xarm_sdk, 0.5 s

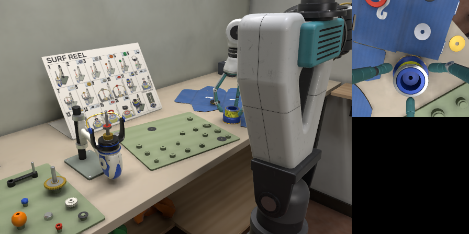R 395 -403 48, 0 0 -100, -25 97 0, 69, tips 0 -41 200, 36 21 199, -35 20 199. Camera -204 550 486, 63 -67 -39, -73 -69 1
arm.set_servo_cartesian([395.4, -402.7, 48.0, -179.9, -0.2, -165.4])
arm.set_gripper_position(337)
arm.move_thumb(0.0, -41.4, 199.5)
arm.move_index(35.6, 20.7, 199.4)
arm.move_middle(-35.1, 20.5, 199.2)

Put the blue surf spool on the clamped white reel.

arm.set_servo_cartesian([395.1, -402.7, 45.1, -179.9, -0.1, -165.4])
arm.set_gripper_position(290)
arm.move_thumb(0.0, -36.0, 199.6)
arm.move_index(31.6, 17.7, 199.4)
arm.move_middle(-31.1, 17.5, 199.2)
